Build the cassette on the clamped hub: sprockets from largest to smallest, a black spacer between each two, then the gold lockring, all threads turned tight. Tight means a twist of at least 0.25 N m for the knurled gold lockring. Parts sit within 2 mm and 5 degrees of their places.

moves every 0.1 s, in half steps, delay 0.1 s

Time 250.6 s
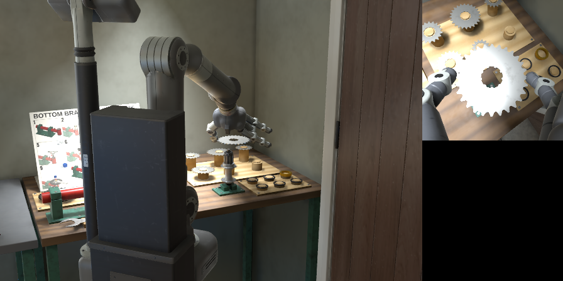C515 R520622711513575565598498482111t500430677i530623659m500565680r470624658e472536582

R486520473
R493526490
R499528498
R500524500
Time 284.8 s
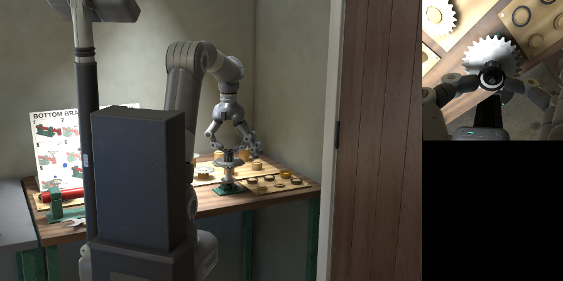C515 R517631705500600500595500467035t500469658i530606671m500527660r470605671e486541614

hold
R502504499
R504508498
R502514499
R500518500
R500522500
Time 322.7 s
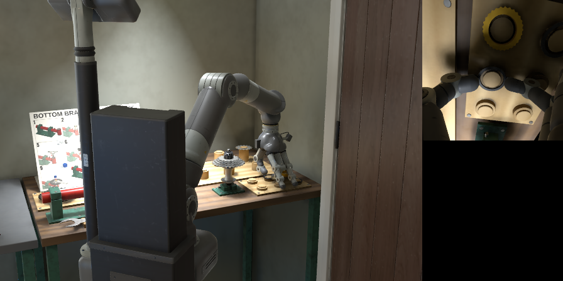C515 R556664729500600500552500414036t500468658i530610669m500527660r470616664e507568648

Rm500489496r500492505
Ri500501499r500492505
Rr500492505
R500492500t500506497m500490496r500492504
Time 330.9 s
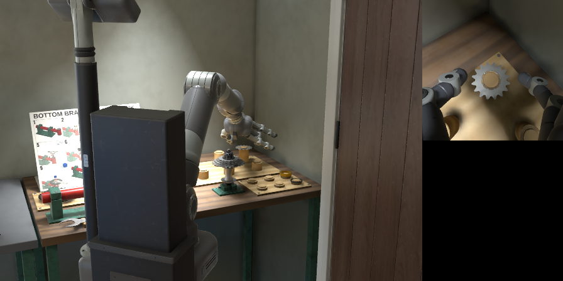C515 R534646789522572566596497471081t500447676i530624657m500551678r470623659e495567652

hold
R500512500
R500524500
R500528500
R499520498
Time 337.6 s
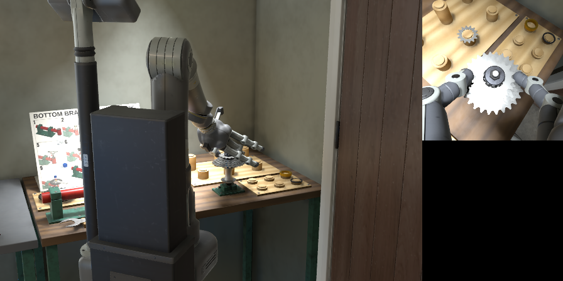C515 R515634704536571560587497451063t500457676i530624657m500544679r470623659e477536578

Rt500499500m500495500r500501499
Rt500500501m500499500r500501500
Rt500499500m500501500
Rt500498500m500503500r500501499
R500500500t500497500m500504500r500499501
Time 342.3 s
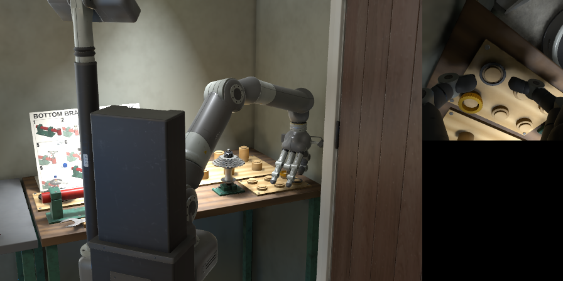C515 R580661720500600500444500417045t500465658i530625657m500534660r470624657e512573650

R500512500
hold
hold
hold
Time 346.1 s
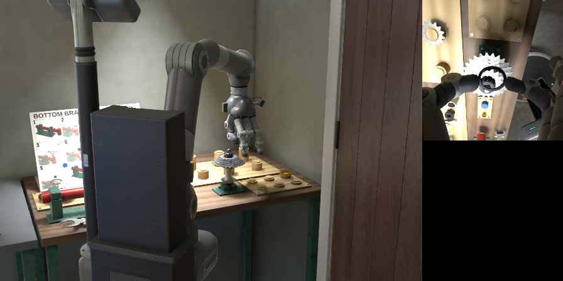C515 R524625707500600501547500412036t500469658i530594676m500528660r470595676e486543617

R464504492500482500500
R482516495498490501500
R493526499
R498530501
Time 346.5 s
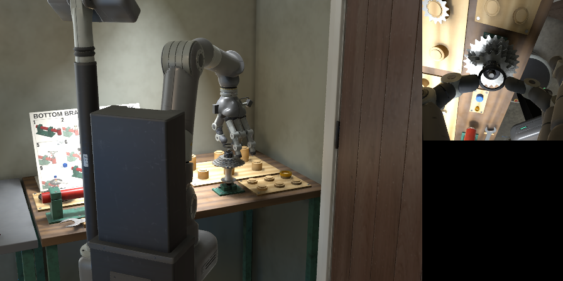C515 R517627705500600500557500418036t500469658i530594676m500528660r470595676e483541613

R500522500
R502510499
hold
hold
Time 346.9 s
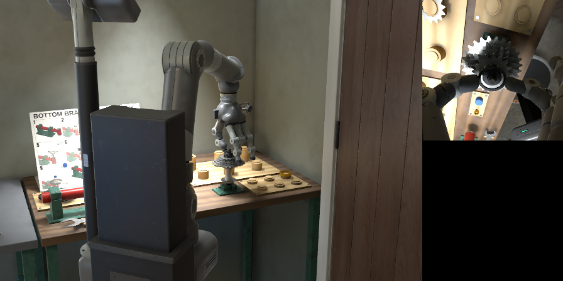C515 R517631705500600500557500418036t500469658i530594676m500528660r470595676e484541614

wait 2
R498504501
R498508501
R500512500
R500516500
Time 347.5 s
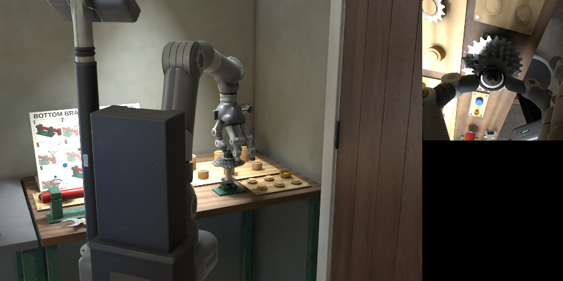C515 R517632705500600500557500418036t500469658i530594676m500528660r470595676e484541615

R500518500
R500518500
hold
R500504500
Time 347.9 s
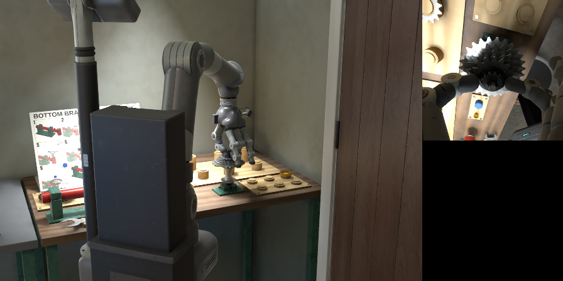C515 R517635705500600500557500418036t500469658i530594676m500528660r470595676e484542615

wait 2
Rt500505498m500493497
Rt500502499m500497499
R500498500t500499500m500501500
Rt500497500m500502500
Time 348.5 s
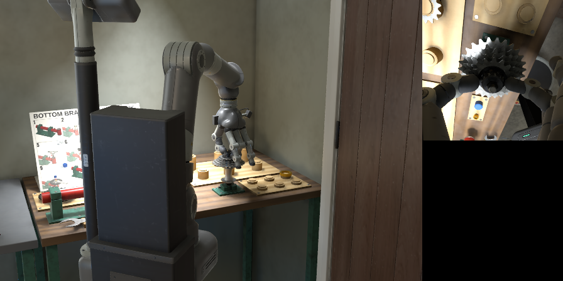C515 R517636705500600500557500418036t500469658i530594676m500528660r470595676e484542616

Rt500496500m500504500
Rt500496500i500511494m500505500r500511495
Ri500520489r500520489
Rr500520488
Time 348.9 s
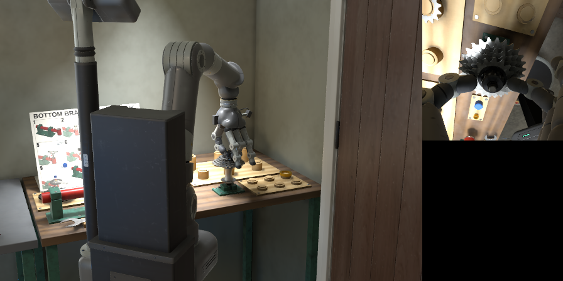C515 R517636705500600500557500418044t500465658i530600673m500533660r470601673e484542615

Ri500514491r500516489
R500496500i500512491r500511491
R500490500i500510492r500507494
R499474498
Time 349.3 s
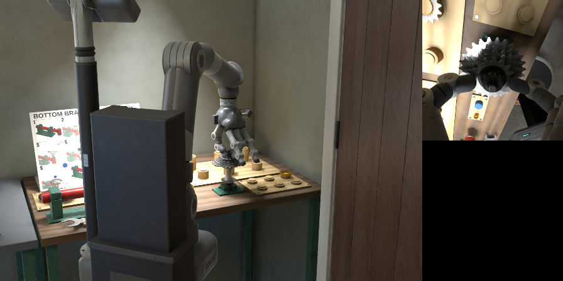C515 R517635705500600500557500418046t500464658i530620661m500534660r470621660e484542615

R502462499
R502460499r500501499
R500466500i500501499r500501499
R500482500
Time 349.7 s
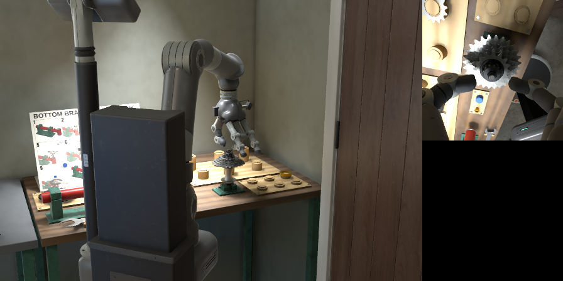C515 R517628705500600500557500418046t500464658i530624657m500534660r470624657e484541614

R500494500
hold
hold
R500482500t500497503m500505506
R500466504502498499500t500493511m500508515
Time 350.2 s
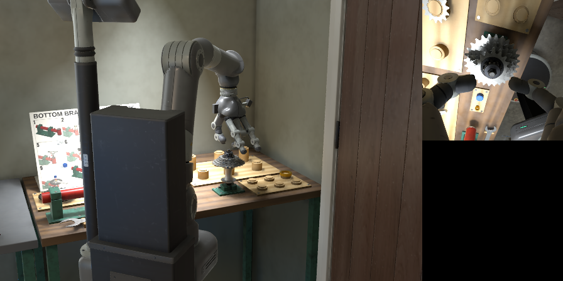C515 R517626705500600500557500418046t500464658i530624657m500534660r470625657e483541613

R500476520506490495500t500488517
R500500535508482490500m500508510
R500522548511476486500
R500534553513474485500t500499502
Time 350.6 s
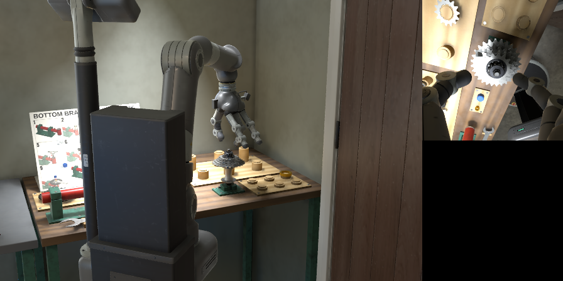C515 R517622709504600504563500422067t500453673i530625657m500544676r470625657e483541614

R500540555515474485500
R500542555515474485500
R500540553516472486500t500500499
R502540554518472486500
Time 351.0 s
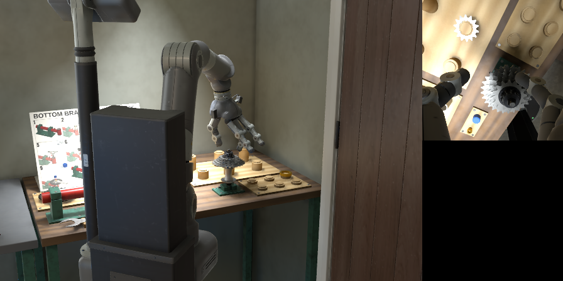C515 R517630721513598515577499436073t500451676i530625657m500547678r470625657e483542618

R502542554518474487500
R502542554519474489500
R504542553520474491500
R501540552520474491500
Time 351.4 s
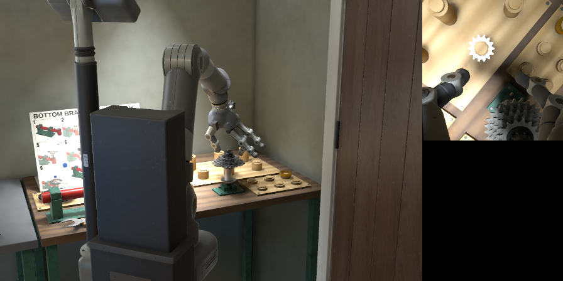C515 R518639734518594530588498453073t500451675i530625657m500547678r470625657e483544622

R502538548520474491500
R504536542518478492500
R503536527511486495500
R500534511505494498500
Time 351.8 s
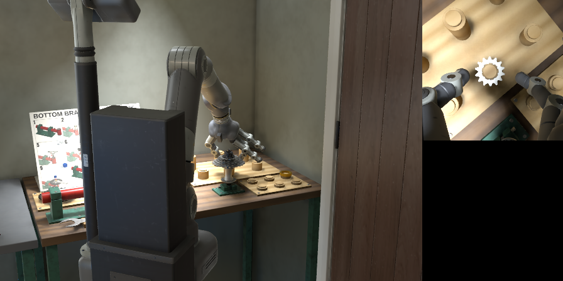C515 R518647745516588545596497471073t500451675i530624657m500547678r470625657e486546626

R499520503
hold
hold
hold
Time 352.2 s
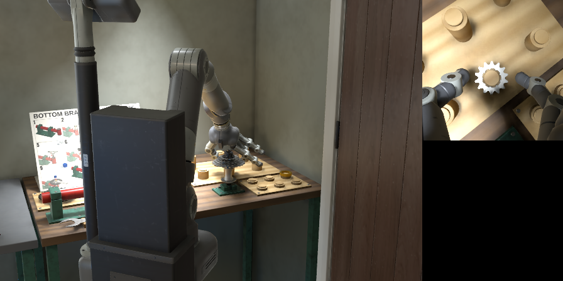C515 R518652746516586548596497473073t500451675i530625657m500547678r470625657e487547628

hold
R501512497
R501524497
R502528499
R499522498
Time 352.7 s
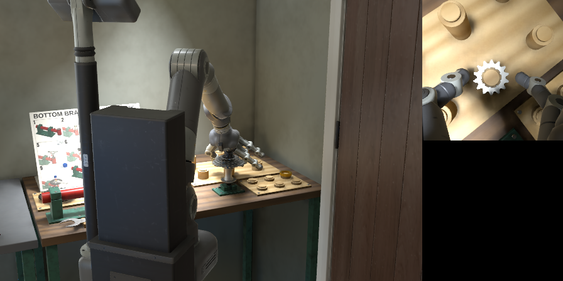C515 R518655746516587548596497473073t500451675i530624657m500547678r470625657e487548629

R499510498
R500502500
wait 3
Rt500508501m500492501
Rm500493501
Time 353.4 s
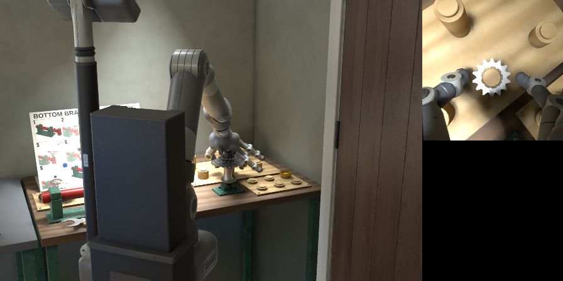C515 R518657746516586548596497473073t500451675i530625657m500547678r470625657e487548630

Rm500493501
Rt500503500m500492501
Rm500492500
Rt500502500m500491500
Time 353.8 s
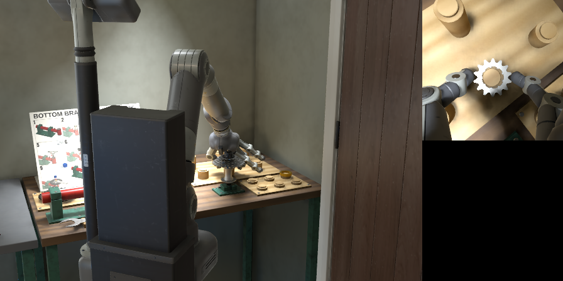C515 R518657746516586548596497473058t500458676i530625657m500540679r470625657e487548630

Rt500504499m500491499
Rt500505499
Rt500507498
Rt500509498
Rt500510498
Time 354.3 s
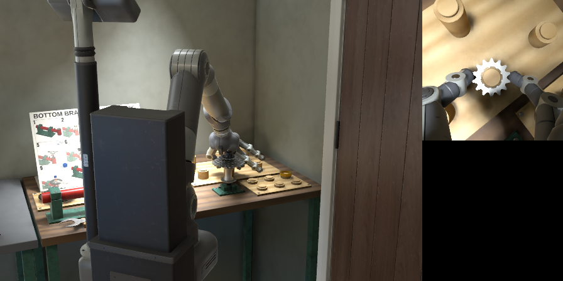C515 R518657746516586548596497473056t500458676i530625657m500537680r470625657e487548630

hold
R500498500
R500486500
R500472500
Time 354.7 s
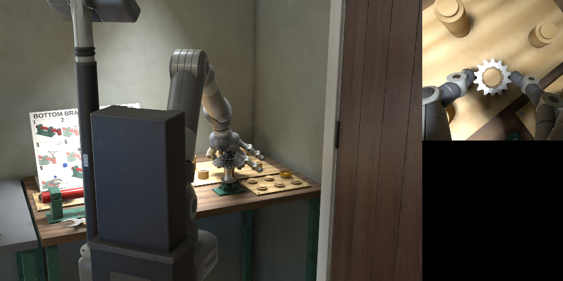C515 R518657746516586548596497473055t500460675i530625657m500538680r470625657e487548630

R500464496
R500462489500498500500
R498454472500494500500
R498444457500490500500
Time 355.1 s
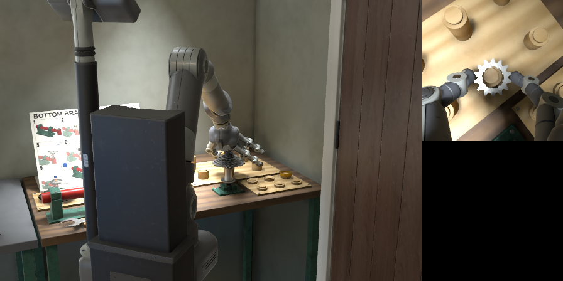C515 R518650745516586548596497474055t500460675i530625657m500539680r470625657e486546626

R498432442500488500500
R497426431497486499500
R498424422497484499500
R498430418499484498500
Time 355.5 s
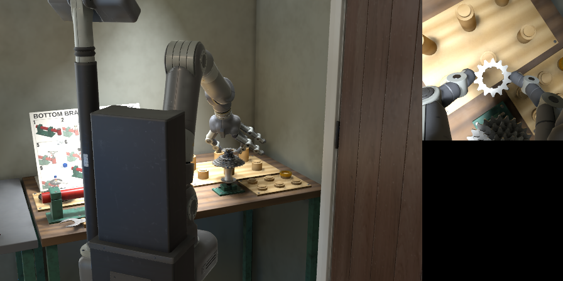C515 R518636733512586549598496482055t500460675i530624657m500539680r470625657e485540610

R497448409500484500500
R495468406498486501500
R498484418497488499500
R498496437497490499500
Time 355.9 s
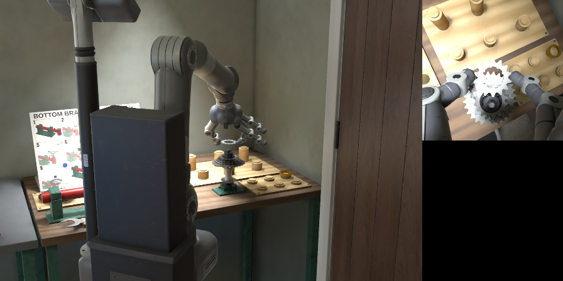C515 R517624713507586551600495494055t500460675i530625657m500539680r470625657e478536590

R499510463
R502522484498498501500
R502528495
R499528498498500501500
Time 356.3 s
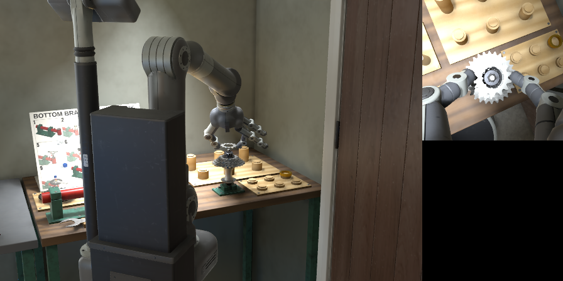C515 R516626704505586550600495498055t500460675i530625657m500539680r470625657e475536583

R500516500
hold
R500500500
hold
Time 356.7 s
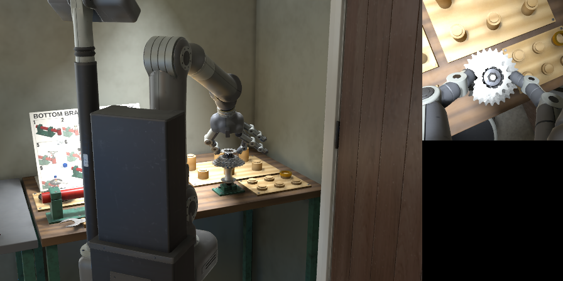C515 R517630704505587550600495498055t500460675i530625657m500539680r470625657e476536585

hold
hold
R500502500500502500500
hold
R498502501
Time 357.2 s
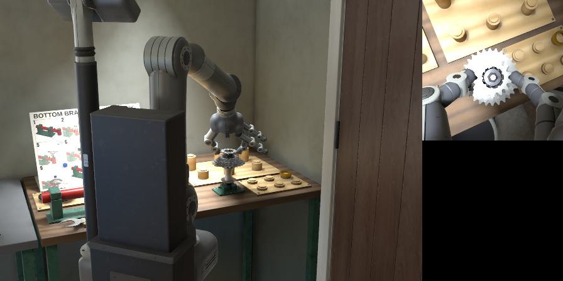C515 R516630704506587550600495498055t500460675i530625657m500539680r470625657e476536585

R498504501500502500500
R500506500
R500512500
R500514500
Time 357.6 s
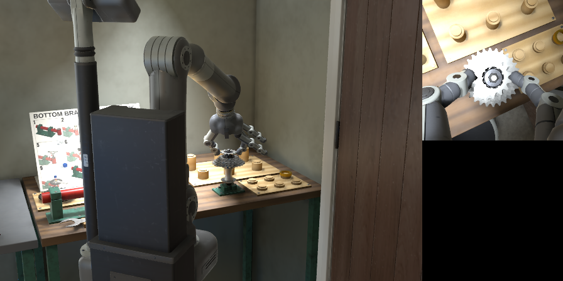C515 R516631704506587550600495497055t500460675i530625657m500539680r470625657e476536585

R500510500
hold
hold
Rt500499500m500495499
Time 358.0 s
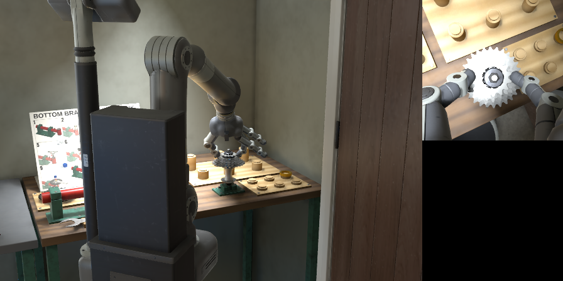C515 R516633704506587550600495497055t500460675i530625657m500539680r470625657e476536586

Rt500501500m500499500
Rt500499500m500501500
Rt500498500m500503500
Rm500502500
Rt500499501
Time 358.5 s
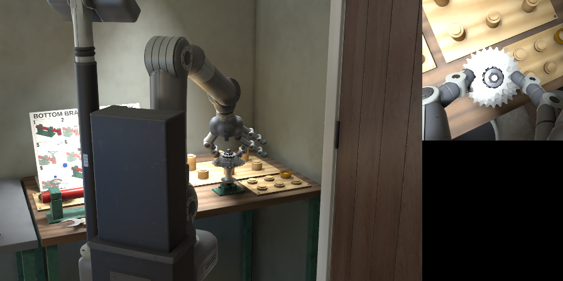C515 R516633704506587550600495497059t500459675i530625657m500541680r470625657e476536586

hold
hold
hold
hold
hold
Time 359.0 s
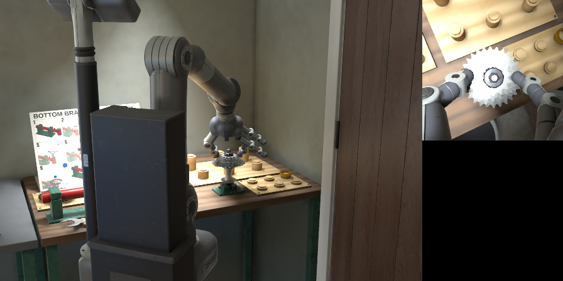C515 R516633704506587550600495497061t500457676i530625657m500542680r470625657e476536586

hold
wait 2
R500478500t500500491m500496486
R502460504500496500500t500504485m500494481
R511460519497476499500t500505490m500501498
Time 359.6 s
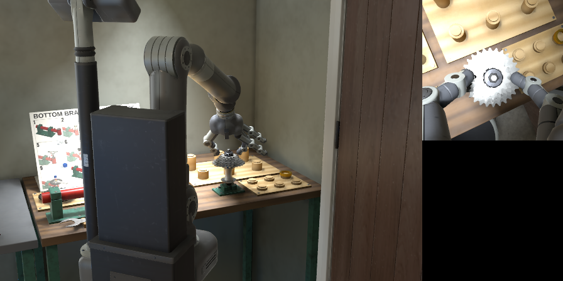C515 R516630704506587550600495497055t500459672i530625657m500537672r470625657e476536585

R520472539491456500500t500498498m500503498
R526486554488442499500t500499497m500499495
R528492558488434499500m500497493
R529494559490434498500t500501495m500498495
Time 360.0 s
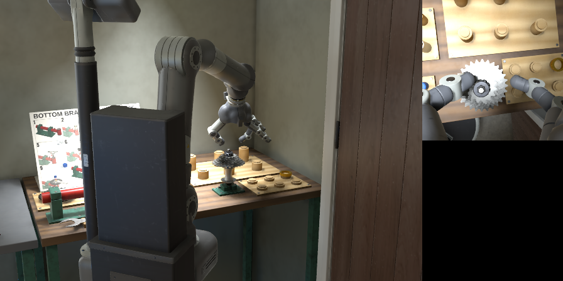C515 R520624713490590543594495532052t500461664i530625657m500536665r470625657e482537595

R529494559491434495500t500501499m500499500
R527496556490434493500t500502503i500496504m500494498r500496504
R531502550490434493500t500499500i500501500m500500499r500501500
R539514537492434493500t500500501i500500501m500499499r500499500
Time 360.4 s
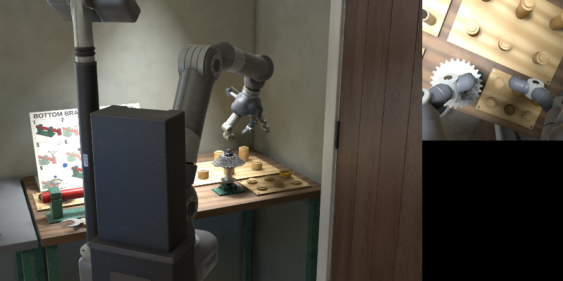C515 R526623725476593526566496575046t500463662i530623658m500533662r470624658e495544618

R547524523496434491500t500499498i500501499m500503500r500501499
R550530515498434490500t500500498r500502498
R550532515497434488500r500505496
R550532515497434488500
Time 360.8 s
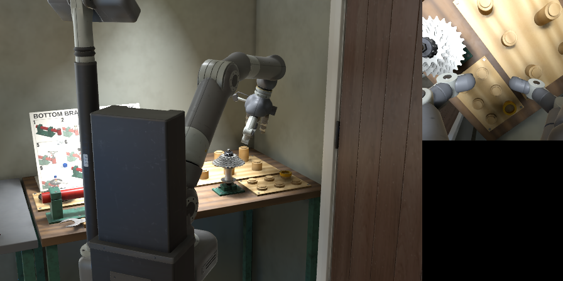C515 R537629730474596509521496598049t500462660i530624657m500535662r470622659e507557634

R550532513499434487500r500502498
R551532512501434487500
R550532513501434488500
R550532513503434488500
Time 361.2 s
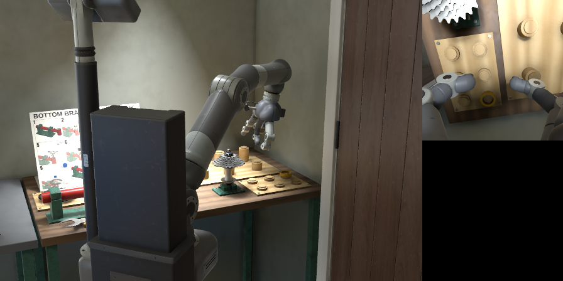C515 R548636732481598497471497596049t500463659i530624657m500535662r470625657e515570646

R549532511506434489500
R549532511506432489500
R551532510506434489500
R551532510509434491500
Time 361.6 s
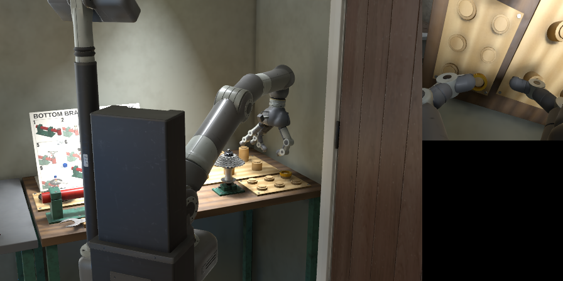C515 R559643735492599493427498569049t500463659i530624657m500535662r470625657e519579651

R549530511510434493500
R546534510510440493500
R539540509508450494500
R523540503506470495500
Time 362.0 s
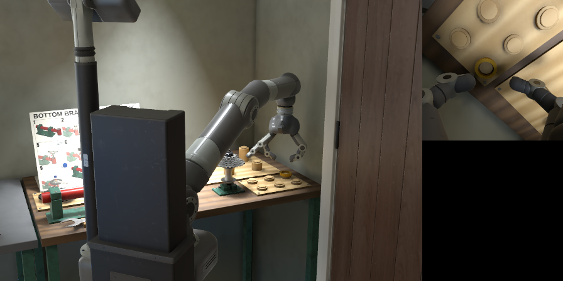C515 R570651737498600498404499527049t500463659i530624657m500535662r470625657e523583652

R507536501
R498522501
hold
hold
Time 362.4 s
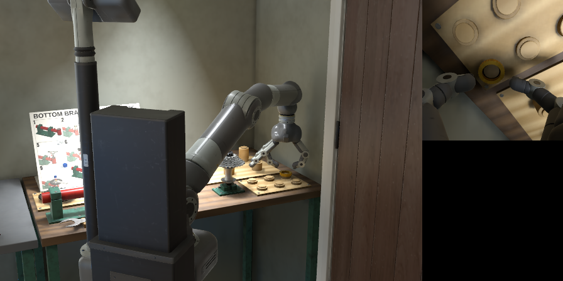C515 R571657737500600500402500519049t500463659i530624657m500535662r470625657e525583650

hold
hold
R502512499
R503522497
R501526497
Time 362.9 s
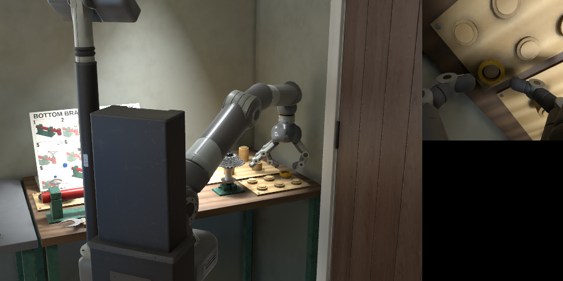C515 R572658737500600500402500519049t500463659i530624657m500535662r470625657e525583650

R500520500
R500512500501500502500
hold
hold
